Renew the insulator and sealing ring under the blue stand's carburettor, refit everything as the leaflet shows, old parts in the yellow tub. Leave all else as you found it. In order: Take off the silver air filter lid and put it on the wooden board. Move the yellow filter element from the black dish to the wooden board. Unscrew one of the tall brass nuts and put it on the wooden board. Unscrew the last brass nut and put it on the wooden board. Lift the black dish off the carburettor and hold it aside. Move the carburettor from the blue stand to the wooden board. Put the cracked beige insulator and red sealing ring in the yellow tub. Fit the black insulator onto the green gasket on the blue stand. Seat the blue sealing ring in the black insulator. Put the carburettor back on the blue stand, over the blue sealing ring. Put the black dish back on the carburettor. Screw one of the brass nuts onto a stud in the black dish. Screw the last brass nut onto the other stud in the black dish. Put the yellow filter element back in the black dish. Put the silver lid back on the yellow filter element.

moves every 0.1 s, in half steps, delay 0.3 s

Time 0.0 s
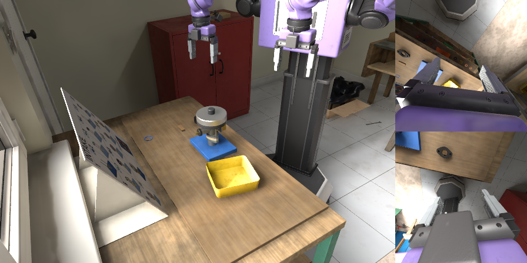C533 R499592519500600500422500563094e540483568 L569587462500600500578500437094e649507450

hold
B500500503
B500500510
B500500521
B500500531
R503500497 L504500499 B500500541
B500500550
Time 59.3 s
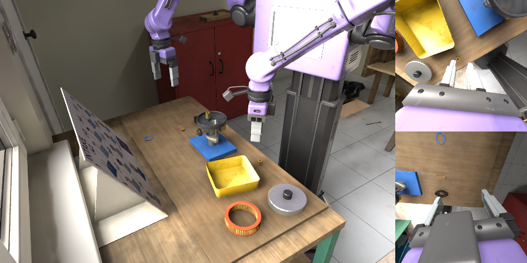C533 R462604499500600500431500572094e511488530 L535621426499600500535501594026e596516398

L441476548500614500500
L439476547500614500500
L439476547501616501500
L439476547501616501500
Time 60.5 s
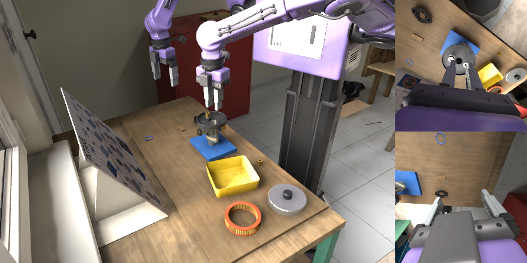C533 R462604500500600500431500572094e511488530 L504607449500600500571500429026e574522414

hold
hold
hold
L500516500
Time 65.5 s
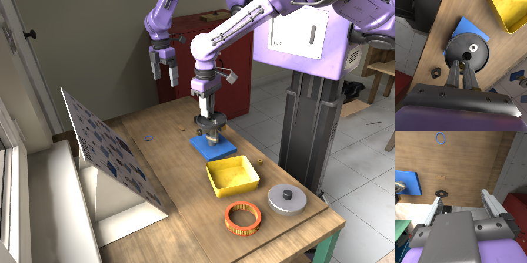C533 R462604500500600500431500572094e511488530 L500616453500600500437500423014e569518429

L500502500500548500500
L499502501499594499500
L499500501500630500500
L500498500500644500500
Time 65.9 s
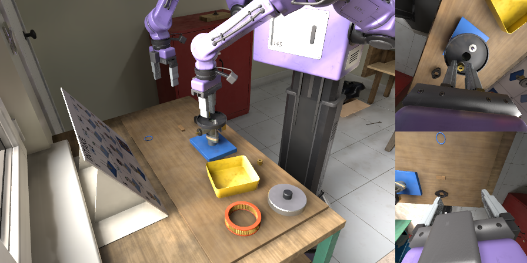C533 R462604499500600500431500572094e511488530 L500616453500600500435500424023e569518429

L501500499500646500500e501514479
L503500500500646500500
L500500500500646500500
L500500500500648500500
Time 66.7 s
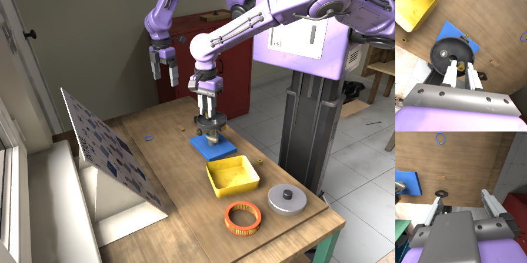C533 R462604500500600500431500572094e511488530 L500616453500600500427500568023e569524422

L500500500500646500500
L500500500500648500500
L500500500500648500500e501508493
L500500500500646500500
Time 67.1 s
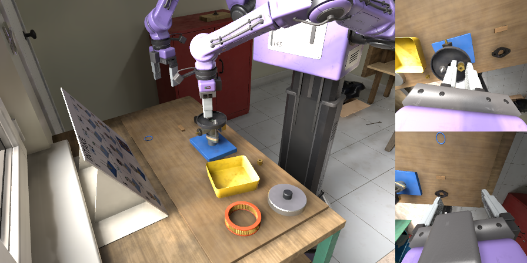C533 R462604500500600500431500572094e511488530 L500616453500600500505500600023e569526420

L500500500500646500500
L500498500500646500500
L500500500500648500500
L500500500500648500500e501504496
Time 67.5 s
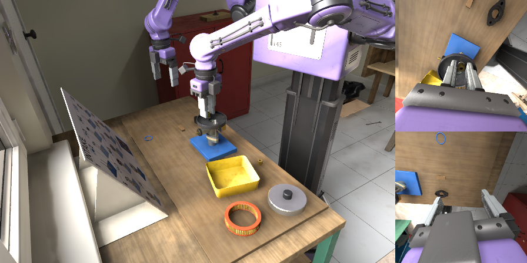C533 R462604499500600500431500572094e511488530 L500616453500600500580500560023e569528419

L500500500500648500500
L500498500500646500500
L500500500500646500500
L501500501499638499500
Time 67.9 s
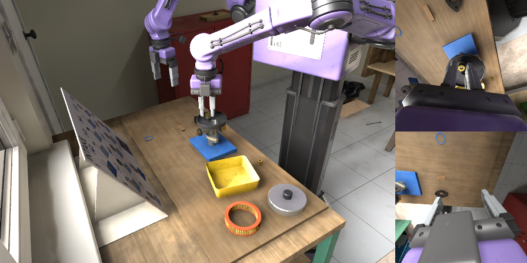C533 R462604499500600500431500572094e511488530 L500616453500600500597500477023e569529417

L501500499499598499500
L500500500500552500477
L500500500
L500500500500504500500
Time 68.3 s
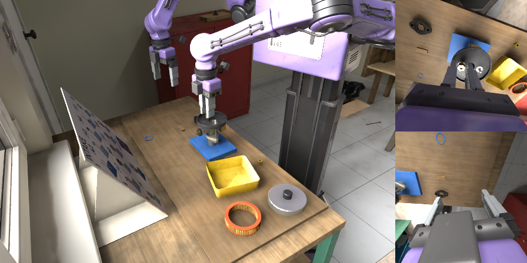C533 R462604499500600500431500572094e511488530 L500616453500600500548500412023e569530416

hold
L500500500500492500500
L500500500500452500500e500492506
L500500500500404500500
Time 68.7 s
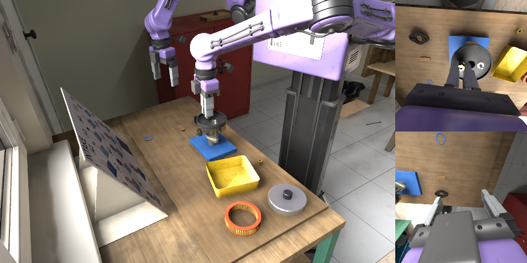C533 R462604499500600500431500572094e511488530 L500616453500600500535500406014e569531416

L500500500500370500500
L500500500500358500500
L500500500500354500500
L500500500500354500500e499490507
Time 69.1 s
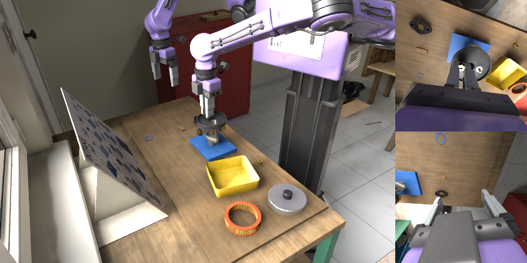C533 R462604499500600500431500572094e511488530 L500616453500600500564500423014e569530416

L500500500500352500500
L500500500500352500500
L500500500500352500500
L500500500500354500500e500490508
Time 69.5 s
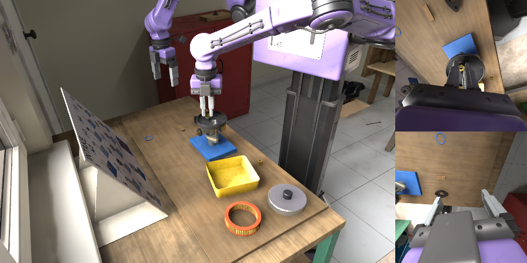C533 R462604499500600500431500572094e511488530 L500616453500600500600500499014e569529417

L499500501500354500500
L499500501500354500500
L499500501500352500500
L500500500500352500500e500486511
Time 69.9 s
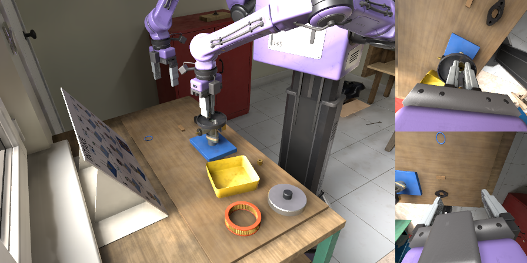C533 R462604499500600500431500572094e511488530 L500616453500600500565500576014e569528418

L500500500499352501500
L499500499499354501500
L499500499500354500500
L499500499500354500500e499486518
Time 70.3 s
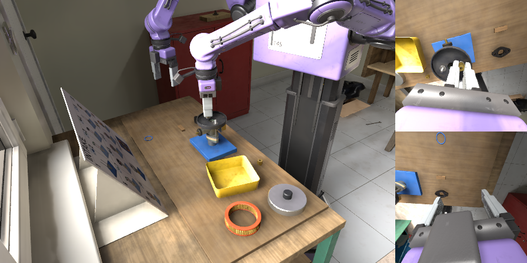C533 R462604499500600500431500572094e511488530 L500616453500600500484500599014e569526420

L499500499500352500500
L499500499500352500500
L499500499500352500500
L499500499500354500500e499482524
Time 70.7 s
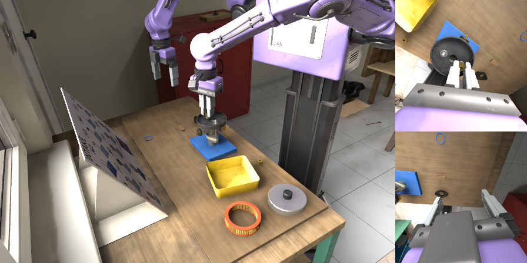C533 R462604500500600500431500572094e511488530 L500616453500600500414500551014e569524422

L500500500500354500500
L500500500500360500500
L500500500499402499500
L500500500499448499500
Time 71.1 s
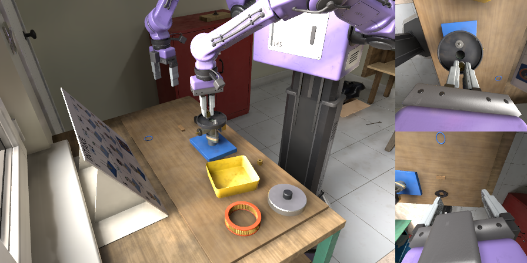C533 R462604500500600500431500572094e511488530 L500616453500600500406500467014e569521425

hold
L500500500500496500500
hold
hold
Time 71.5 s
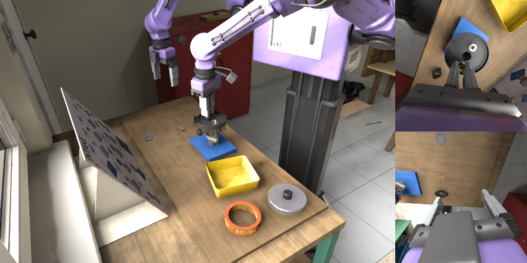C533 R462604499500600500431500572094e511488530 L500616453500600500436500423014e569519429

L500500500500500500515
L500500500500500500509
hold
hold
L500500500500526500500
